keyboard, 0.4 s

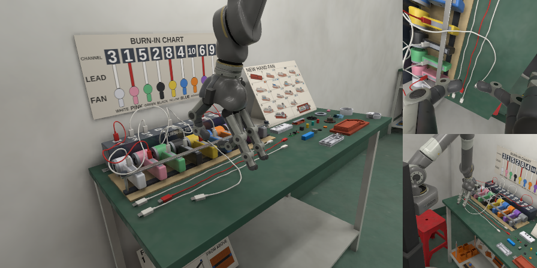R 14 218 559, -23 96 15, 77 27 -58, 27, tips 0 -27 158, 30 125 157, 0 24 160, -30 125 157. Base. Camera 341, -2 33 94, 100 7 0

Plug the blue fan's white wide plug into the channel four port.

> a12 f19 s28 k10 e12 j3 x7 index 0 -1 -1 middle 0 -3 -1 ring 0 0 -1
